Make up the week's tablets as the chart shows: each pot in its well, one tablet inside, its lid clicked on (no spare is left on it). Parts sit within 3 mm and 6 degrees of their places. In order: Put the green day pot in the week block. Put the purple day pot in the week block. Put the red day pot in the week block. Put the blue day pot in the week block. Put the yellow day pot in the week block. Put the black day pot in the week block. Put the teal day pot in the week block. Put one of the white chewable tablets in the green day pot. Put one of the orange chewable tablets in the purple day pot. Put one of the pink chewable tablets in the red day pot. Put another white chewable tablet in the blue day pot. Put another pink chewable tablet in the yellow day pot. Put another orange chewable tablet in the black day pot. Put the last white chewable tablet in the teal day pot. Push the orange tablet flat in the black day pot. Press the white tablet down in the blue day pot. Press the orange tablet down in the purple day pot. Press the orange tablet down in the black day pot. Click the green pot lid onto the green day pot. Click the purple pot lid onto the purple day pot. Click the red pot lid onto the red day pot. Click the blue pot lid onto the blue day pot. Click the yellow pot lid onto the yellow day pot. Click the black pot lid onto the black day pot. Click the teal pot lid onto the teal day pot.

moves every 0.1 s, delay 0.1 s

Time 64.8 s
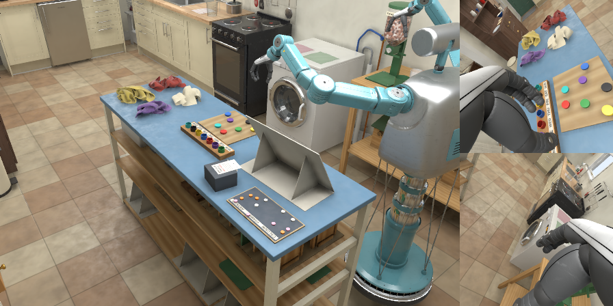C533 R722654769500600500453500588096t515488623i521606624m504606625e785656744 L541685688500600500583500445043t515482624i524424625m506424625e594667618

B452507480
B456506482
B461505484
B466505485
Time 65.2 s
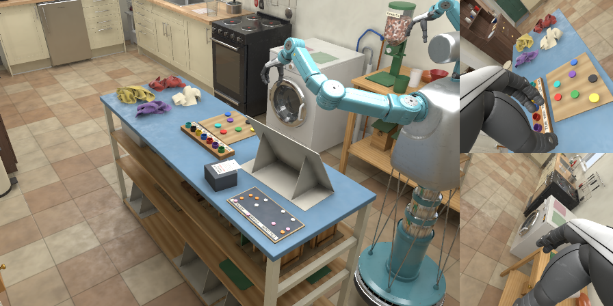C533 R737653748500600500459500591096t515488623i521606624m504606625e799656719 L552685679500600500580500440043t515482624i524424625m506424625e601667605

B471504488
B476503490
B482502493
B488501495
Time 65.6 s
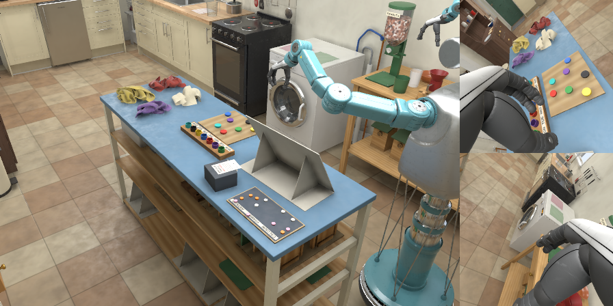C533 R746653735500600500463500593096t515488623i521606624m504606625e807656703 L558685673500600500577500437043t515482624i524424625m506424625e604667597

B494501497
B496502497
B492505492
B483510484
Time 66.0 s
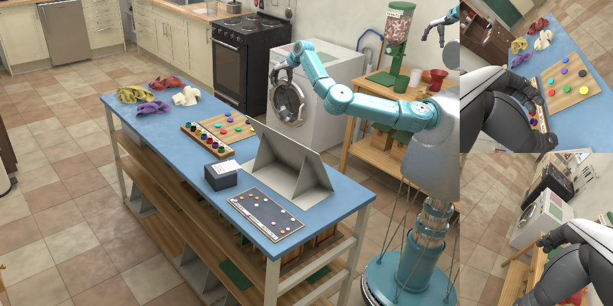C533 R749654731500600500464500593096t515488623i521606624m504606625e809656699 L560685672500600500576500436043t515482624i524424625m506424625e605667595

B473516475
B465522467
B459526461
B454530456
